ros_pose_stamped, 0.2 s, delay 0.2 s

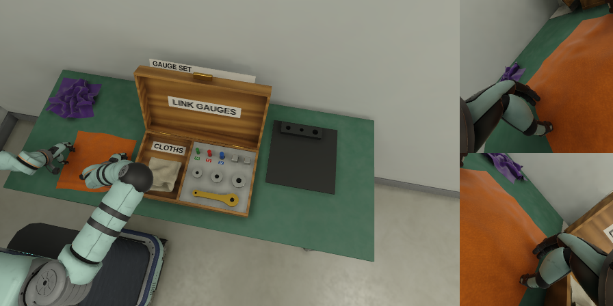R 458 -100 24, 0 0 -100, 100 1 0, 44, tips 13 11 105, 18 68 105, 3 68 106. L 457 133 25, 0 0 -100, -100 0 0, 44, tips 13 -11 104, 18 -68 105, 3 -68 105. Base. Camera 196 -626 1107, 35 7 -93, 20 -98 0
right_pose: {position: {x: 0.4581, y: -0.0997, z: 0.0245}, orientation: {x: -0.705, y: -0.709, z: 0.000, w: 0.002}}
right_gripper: {position: 0.0441}
right_thumb: {thumb_x: 0.0127, thumb_y: 0.0110, thumb_z: 0.1046}
right_index: {index_x: 0.0177, index_y: 0.0678, index_z: 0.1053}
right_middle: {middle_x: 0.0033, middle_y: 0.0675, middle_z: 0.1056}
left_pose: {position: {x: 0.4570, y: 0.1334, z: 0.0247}, orientation: {x: 0.708, y: -0.707, z: -0.002, w: 0.000}}
left_gripper: {position: 0.0442}
left_thumb: {thumb_x: 0.0126, thumb_y: -0.0109, thumb_z: 0.1043}
left_index: {index_x: 0.0180, index_y: -0.0678, index_z: 0.1054}
left_middle: {middle_x: 0.0034, middle_y: -0.0676, middle_z: 0.1053}
base: {forward: 0.0000, left: 0.0000, turn_left: 0.000}

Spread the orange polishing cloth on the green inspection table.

right_pose: {position: {x: 0.4581, y: -0.0996, z: 0.0130}, orientation: {x: -0.705, y: -0.709, z: -0.002, w: 0.002}}
right_thumb: {thumb_x: 0.0128, thumb_y: 0.0108, thumb_z: 0.1046}
right_index: {index_x: 0.0176, index_y: 0.0679, index_z: 0.1053}
left_pose: {position: {x: 0.4570, y: 0.1334, z: 0.0137}, orientation: {x: 0.707, y: -0.707, z: 0.001, w: 0.000}}
left_gripper: {position: 0.0444}
left_thumb: {thumb_x: 0.0128, thumb_y: -0.0114, thumb_z: 0.1043}
left_index: {index_x: 0.0180, index_y: -0.0680, index_z: 0.1054}
base: {forward: 0.0000, left: 0.0001, turn_left: 0.000}
